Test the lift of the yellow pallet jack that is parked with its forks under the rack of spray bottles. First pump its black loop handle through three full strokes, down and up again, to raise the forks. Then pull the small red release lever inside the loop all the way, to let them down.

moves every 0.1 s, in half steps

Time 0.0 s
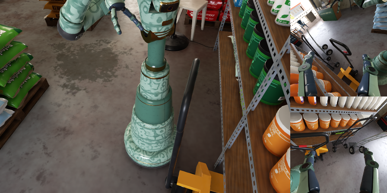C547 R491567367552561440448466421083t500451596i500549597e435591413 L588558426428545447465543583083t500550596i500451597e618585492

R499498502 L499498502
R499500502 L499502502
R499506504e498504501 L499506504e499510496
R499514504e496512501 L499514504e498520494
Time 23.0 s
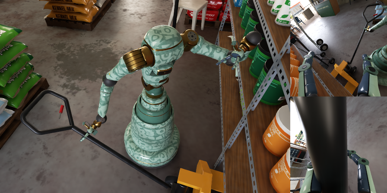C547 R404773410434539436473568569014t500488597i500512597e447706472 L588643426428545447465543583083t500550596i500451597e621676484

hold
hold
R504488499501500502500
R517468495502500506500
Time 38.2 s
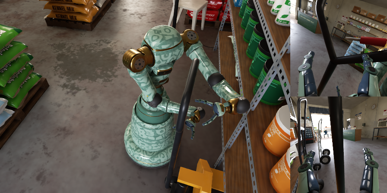C547 R545711384440486422421500561083t500450596i500549597e513717441 L555659373402500479480466592083t500550596i500451597e590681442

hold
R498498501
hold
hold
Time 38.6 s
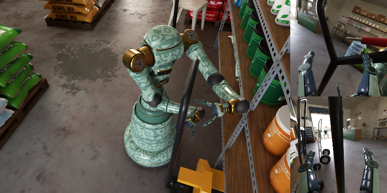C547 R545711384440486422421500561083t500450596i500549597e513717441 L554659373402500479480466592083t500550596i500451597e590680441

hold
L497496505
hold
hold
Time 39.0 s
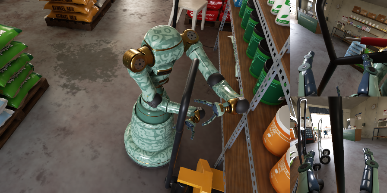C547 R545711383440486422421500561083t500450596i500549597e513717441 L554659373402500479480466592083t500550596i500451597e590681442

hold
hold
hold
hold
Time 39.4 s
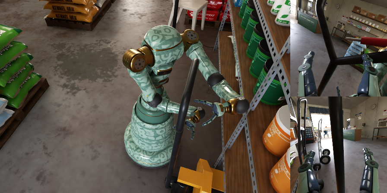C547 R545711383440486422421500561083t500450596i500549597e513717441 L554659373402500479480466592083t500550596i500451597e590681442

hold
hold
hold
hold
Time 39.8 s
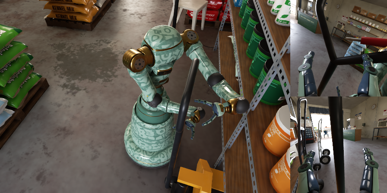C547 R545711383440486422421500561083t500450596i500549597e513717441 L554659373402500479480466592083t500550596i500451597e590681442

hold
hold
hold
hold
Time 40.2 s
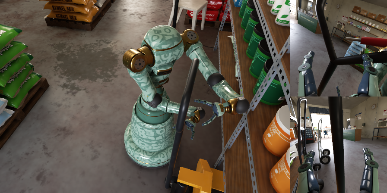C547 R545711383440486422421500561083t500450596i500549597e513717441 L554659373402500479480466592083t500550596i500451597e590681442

hold
hold
hold
hold
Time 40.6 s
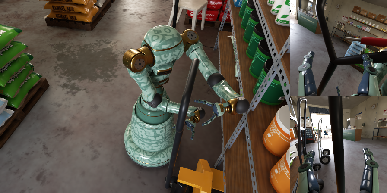C547 R545711383440486422421500561083t500450596i500549597e513717441 L554659373402500479480466592083t500550596i500451597e590681442

hold
hold
hold
hold
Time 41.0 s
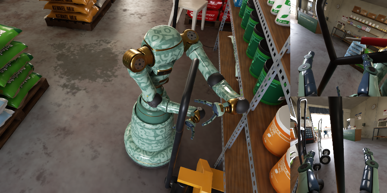C547 R545711383440486422421500561083t500450596i500549597e513717441 L554659373402500479480466592083t500550596i500451597e590681442

hold
hold
hold
hold
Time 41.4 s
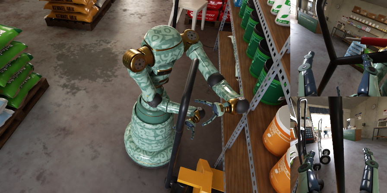C547 R545711383440486422421500561083t500450596i500549597e513717441 L554659373402500479480466592083t500550596i500451597e590681442

hold
hold
L478494504
L462490505
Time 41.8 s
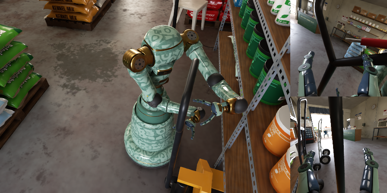C547 R545711383440486422421500561083t500450596i500549597e513717441 L551658373402500479480466592083t500550596i500451597e590681442

L455492503
L457494502
L465494502
L473492502
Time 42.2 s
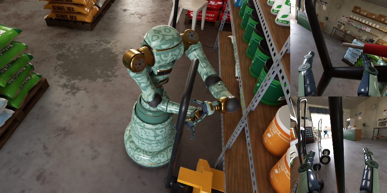C547 R545711383440486422421500561083t500450596i500549597e513717441 L543657373402500479480466592083t500550596i500451597e587682441

L487484504
L495476506
L499470504
L499464502
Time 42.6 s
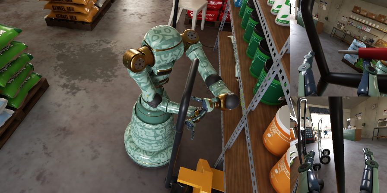C547 R545711383440486422421500561083t500450596i500549597e513717441 L542652374402500479480466592083t500549597i500451597e587681440

L496466495
L495472489
L495478489t500501500
L495482489
